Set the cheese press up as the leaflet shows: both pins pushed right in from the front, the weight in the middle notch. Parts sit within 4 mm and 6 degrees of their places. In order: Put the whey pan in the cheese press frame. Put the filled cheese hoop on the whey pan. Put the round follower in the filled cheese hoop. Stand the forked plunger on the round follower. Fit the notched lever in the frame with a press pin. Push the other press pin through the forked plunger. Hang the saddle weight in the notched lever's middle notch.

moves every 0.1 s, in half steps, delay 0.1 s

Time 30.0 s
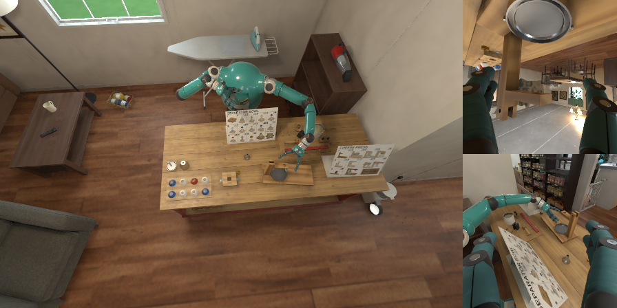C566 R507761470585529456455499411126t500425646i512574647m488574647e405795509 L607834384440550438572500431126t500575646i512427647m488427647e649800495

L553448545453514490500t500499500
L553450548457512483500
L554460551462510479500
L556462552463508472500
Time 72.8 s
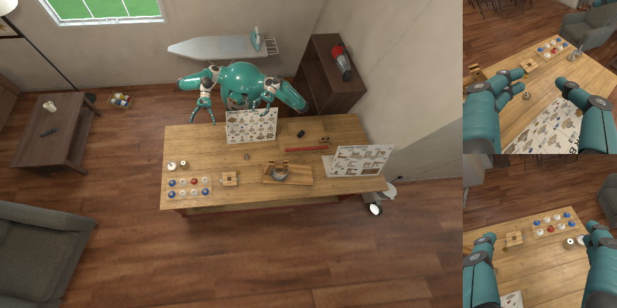C566 R452758421485557420402500519126t500425646i512574647m488574647e414767508 L542764449445554436422496563045t500532645i512469647m488470647e628783472

R495500497 L477476548499512493500e480456498
L488488526500506497500e497474505
R500500500498500501500
hold
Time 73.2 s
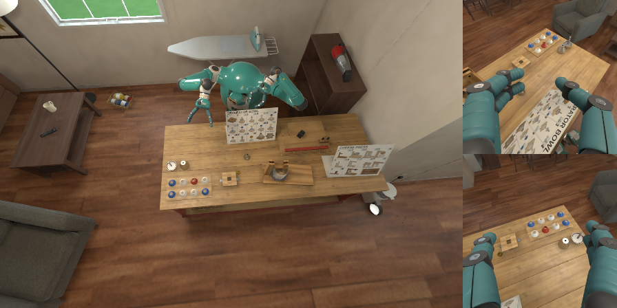C566 R449759420480558421403500525126t500425646i512574647m488574647e415767507 L537759459443557441428500569045t500532645i512469647m488470647e623774471

hold
hold
hold
B500499498
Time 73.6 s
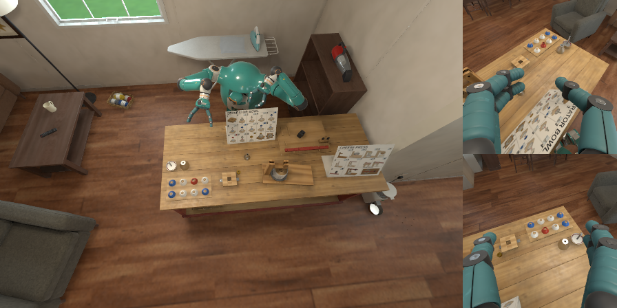C566 R449758420480557420403500525126t500425646i512574647m488574647e415766507 L537758460443557441428500570045t500532645i512469647m488470647e623773471

B501497493
R500500500 B503493485
B505489477
B506485469
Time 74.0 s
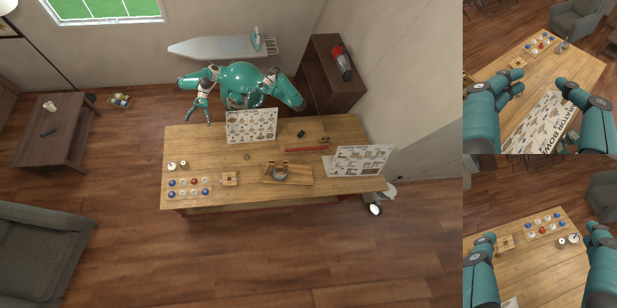C566 R444758422477557421404500528126t500425646i512574647m488574647e412766509 L533758459441557443431500572045t500532645i512469647m488470647e619773469

B507482462
B508478455
B509475448
B510472442
